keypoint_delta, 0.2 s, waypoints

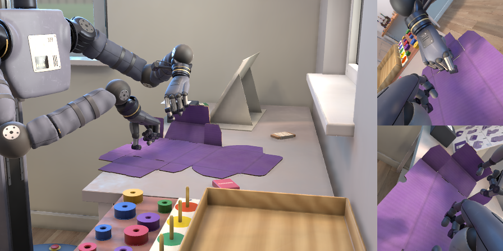R -135 414 1405, 10 99 -4, 55 -3 83, 21, tips 16 22 109, 17 71 108, 6 44 72, -10 40 64, -21 39 57. L -37 341 1512, 16 99 -1, 34 -4 94, 34, tips 15 -13 111, 15 -81 112, 6 -43 74, -10 -40 66, -21 -39 59. Base. Camera 436, 0 24 97, 100 0 0

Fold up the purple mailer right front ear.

R468497473490501507492499516t500493499i499507500m500500502r500500502l500500502 L489517480502501506499500489t500507509i500493509m500500499r500500500l500500500 B500500500
